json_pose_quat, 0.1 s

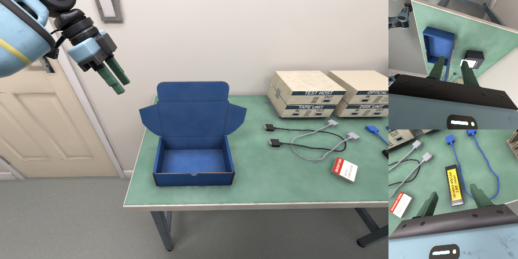R 487 -707 84, 68 -9 -73, -13 -99 0, 78. L 631 187 269, 0 -39 -92, 100 1 0, 41. Base. Head -1 42. Camera 207 -1 488, 74 -1 -67, -1 -100 0
{"right": {"position": [0.487, -0.707, 0.084], "rotation": [0.025, 0.928, -0.059, 0.367], "gripper": 0.078}, "left": {"position": [0.631, 0.187, 0.269], "rotation": [0.140, 0.689, 0.697, -0.140], "gripper": 0.041}, "base": [0.000, 0.000, 0.000], "head": [-0.015, 0.737]}

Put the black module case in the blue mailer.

{"right": {"position": [0.500, -0.707, 0.061], "rotation": [0.027, 0.928, -0.065, 0.366]}}
